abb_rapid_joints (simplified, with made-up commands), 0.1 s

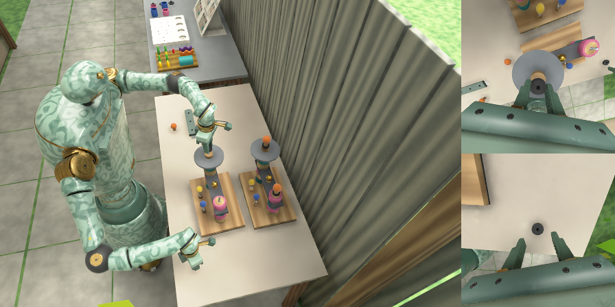R joints 41 59 -36 92 101 -112 23, 470 -431 75, 0 0 -100, 53 -85 0, 52. L joints 103 -2 -75 64 136 -132 97, 520 -44 320, 0 -1 -100, -31 -95 1, 29. Torso joints 304. Base. Camera 625 -856 1309, -1 62 -79, 100 2 0
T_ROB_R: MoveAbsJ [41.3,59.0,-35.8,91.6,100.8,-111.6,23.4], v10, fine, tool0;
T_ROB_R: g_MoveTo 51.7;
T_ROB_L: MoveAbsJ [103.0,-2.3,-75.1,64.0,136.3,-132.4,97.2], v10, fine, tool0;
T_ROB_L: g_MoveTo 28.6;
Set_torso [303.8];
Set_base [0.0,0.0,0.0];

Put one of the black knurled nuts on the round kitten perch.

T_ROB_R: MoveAbsJ [41.3,59.0,-35.8,91.6,100.9,-111.6,23.4], v10, fine, tool0;
T_ROB_L: MoveAbsJ [102.5,-2.2,-75.1,64.3,135.8,-132.0,97.2], v20, fine, tool0;
T_ROB_L: g_MoveTo 18.1;
Set_base [0.0,-0.1,0.0];
